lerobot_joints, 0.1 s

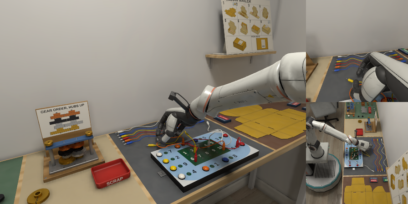R joints 14 3 113 40 31 -21, 681 -17 34, 24 52 -82, 91 -42 0, 9, tips 25 45 154, 25 88 157, 9 62 105, -14 57 94, -30 56 84. Torso joints 296. Base. Camera 90 313 419, 84 -44 -31, -48 -88 -3
{"j1.pos": 14.2, "j2.pos": 2.7, "j3.pos": 112.6, "j4.pos": 39.7, "j5.pos": 31.2, "j6.pos": -21.4, "grip.pos": 6, "thumb_x.pos": 24.5, "thumb_y.pos": 45.1, "thumb_z.pos": 154.5, "index_x.pos": 25.4, "index_y.pos": 88.1, "index_z.pos": 156.7, "middle_x.pos": 9.1, "middle_y.pos": 62.2, "middle_z.pos": 105.4, "ring_x.pos": -14.1, "ring_y.pos": 57.1, "ring_z.pos": 93.6, "little_x.pos": -30.4, "little_y.pos": 55.6, "little_z.pos": 84.3, "t1.pos": 295.7, "forward.pos": 0.0, "left.pos": 0.0, "turn_left.pos": 0.0}

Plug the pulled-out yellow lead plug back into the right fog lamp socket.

{"j1.pos": 13.9, "j2.pos": 2.8, "j3.pos": 112.5, "j4.pos": 39.5, "j5.pos": 30.9, "j6.pos": -20.9, "grip.pos": 6, "thumb_x.pos": 24.5, "thumb_y.pos": 45.2, "thumb_z.pos": 154.6, "index_x.pos": 25.3, "index_y.pos": 88.1, "index_z.pos": 156.7, "middle_x.pos": 9.1, "middle_y.pos": 62.3, "middle_z.pos": 105.7, "ring_x.pos": -14.3, "ring_y.pos": 57.1, "ring_z.pos": 94.3, "little_x.pos": -30.1, "little_y.pos": 55.6, "little_z.pos": 84.4, "t1.pos": 295.7, "forward.pos": -0.1, "left.pos": 0.1, "turn_left.pos": 0.0}
